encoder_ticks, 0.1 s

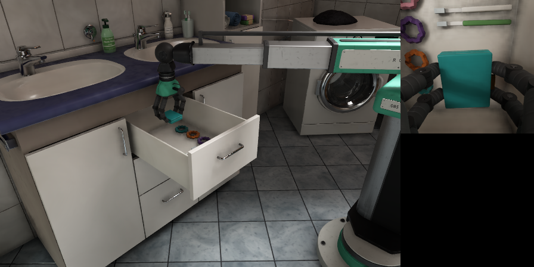R joints 53 189 223 0 -90 -54, 581 -717 166, 0 0 -100, 100 0 0, 55, tips 18 -37 146, 18 34 146, -18 35 146, -18 -36 146. Torso joints 672. Camera 1246 145 688, -60 -63 -49, -71 70 -3
2656,189,223,2047,1023,1438,55,18,-37,146,18,34,146,-18,35,146,-18,-36,146,672

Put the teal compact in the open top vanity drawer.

2656,189,223,2047,1023,1438,40,18,-28,145,18,20,144,-18,20,144,-18,-21,144,644
